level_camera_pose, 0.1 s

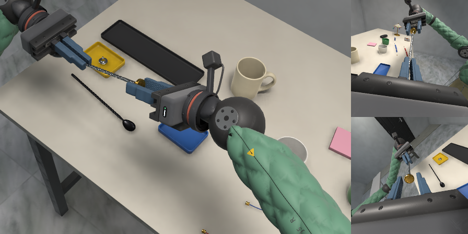R -9 617 490, -74 34 58, 68 42 61, 37. L -132 666 586, 78 12 -61, -62 0 -79, 6. Camera 922, 7 82 57, 100 -9 0
R498654373426534558568542561037 L467666396578512439438500421006

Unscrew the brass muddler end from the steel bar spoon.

R498654373426534558568542561000 L467666396578512439438500421000
